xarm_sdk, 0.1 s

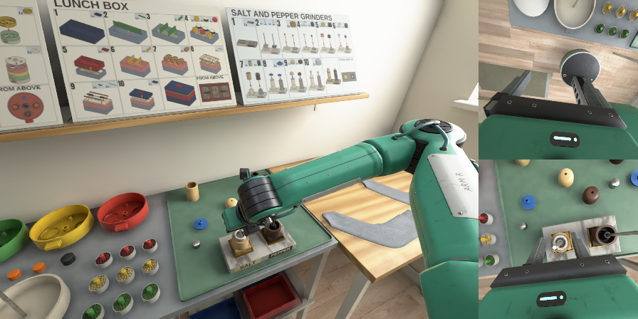R 503 -181 123, 49 0 -87, 0 -100 0, 52. L 336 383 335, 0 0 -100, 0 -100 0, 110. Base. Head -22 30. Camera 138 -33 567, 80 -32 -50, -37 -93 0
right.set_servo_cartesian([503.1, -181.2, 123.3, 179.8, -29.6, 0.1])
right.set_gripper_position(406)
left.set_servo_cartesian([335.7, 382.8, 335.4, 179.9, 0.2, 0.1])
left.set_gripper_position(850)
base.move(0.0, 0.0, 0.0)
head.move(-21.9, 30.0)

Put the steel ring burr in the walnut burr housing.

right.set_servo_cartesian([511.0, -185.4, 175.2, 179.8, -29.7, 0.0])
left.set_servo_cartesian([335.2, 383.0, 335.5, 180.0, 0.2, 0.1])
base.move(0.0, -0.1, 0.0)
head.move(-21.9, 30.1)
